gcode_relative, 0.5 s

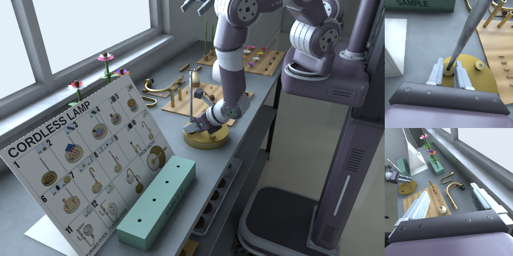R 606 -145 1122, 30 82 -49, 94 -34 -1, 94. L 381 323 851, 74 -18 -65, -24 -97 0, 27. Base. Camera -8 1106 1421, 37 -75 -55, -90 -44 0

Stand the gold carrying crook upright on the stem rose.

T1 G91 G1 X-0.4 Y0.3 Z0.3
T2 G91 G1 X0.0 Y0.0 Z0.0 A0.0 B-0.2 C0.0 S42.2
